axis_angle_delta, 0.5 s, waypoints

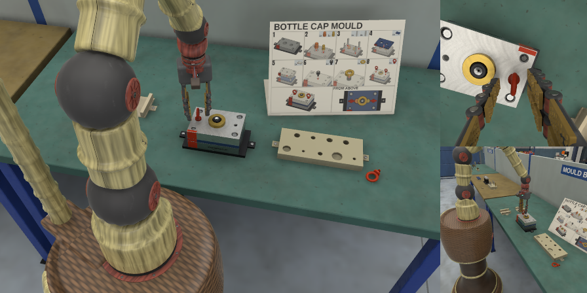R 461 186 982, 0 0 -100, -69 72 0, 42. Base. Camera -203 -402 1807, 53 40 -75, 59 -81 -2

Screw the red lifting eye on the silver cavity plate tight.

position: 0.0 0.0 0.0; rotation: 0.00 0.01 1.00 65.1
base: 0.1 0.0 0.0
